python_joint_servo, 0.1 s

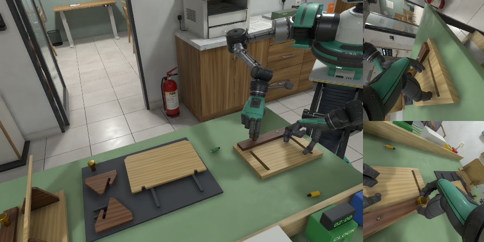R joints 82 64 -81 108 55 -57 45, 568 -240 74, 0 -1 -100, 99 13 0, 29, tips 15 25 124, 24 69 125, 7 70 126, -10 41 61, -22 40 55. L joints 54 20 -55 90 73 -55 -81, 528 -94 35, 50 -30 -81, 44 90 -6, 67, tips 13 -7 124, 22 -90 125, 7 -89 125, -10 -40 65, -21 -39 59. Torso joints 194. Base. Camera 1355 -27 665, -68 -48 -55, -53 84 -8
right.servo_j([1.428, 1.117, -1.407, 1.880, 0.955, -0.994, 0.779])
right.gripper.move(0.029)
right.move_thumb(0.015, 0.025, 0.124)
right.move_index(0.024, 0.069, 0.125)
right.move_middle(0.007, 0.070, 0.126)
right.move_ring(-0.010, 0.041, 0.061)
right.move_little(-0.022, 0.040, 0.055)
left.servo_j([0.942, 0.343, -0.963, 1.570, 1.268, -0.964, -1.421])
left.gripper.move(0.067)
left.move_thumb(0.013, -0.007, 0.124)
left.move_index(0.022, -0.090, 0.125)
left.move_middle(0.007, -0.089, 0.125)
left.move_ring(-0.010, -0.040, 0.065)
left.move_little(-0.021, -0.039, 0.059)
torso.move(0.194)
base.move(0.000, 0.000, 0.000)

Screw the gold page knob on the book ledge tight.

right.servo_j([1.439, 1.136, -1.406, 1.763, 1.341, -0.832, 0.128])
right.move_middle(0.006, 0.069, 0.126)
right.move_ring(-0.010, 0.041, 0.064)
right.move_little(-0.021, 0.039, 0.058)
left.servo_j([0.943, 0.339, -0.971, 1.556, 1.259, -0.966, -1.423])
left.gripper.move(0.068)
left.move_thumb(0.015, -0.006, 0.124)
left.move_index(0.023, -0.088, 0.126)
left.move_little(-0.021, -0.040, 0.058)
